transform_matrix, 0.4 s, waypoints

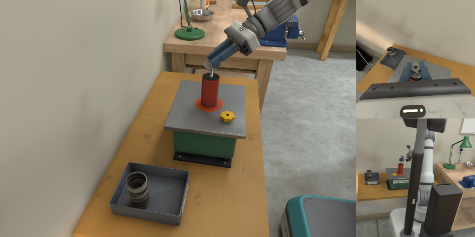R 697 -3 308, 75 35 -56, 42 -91 0, 23. Camera 680 694 632, 14 -77 -62, -99 -17 -1
matrix: 0.503 0.421 0.754 0.697 0.234 -0.907 0.350 -0.003 0.832 0.001 -0.555 0.308; gripper: 0.023

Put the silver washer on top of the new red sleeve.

matrix: 0.501 0.421 0.756 0.698 0.234 -0.907 0.350 -0.001 0.833 0.001 -0.553 0.304; gripper: 0.014
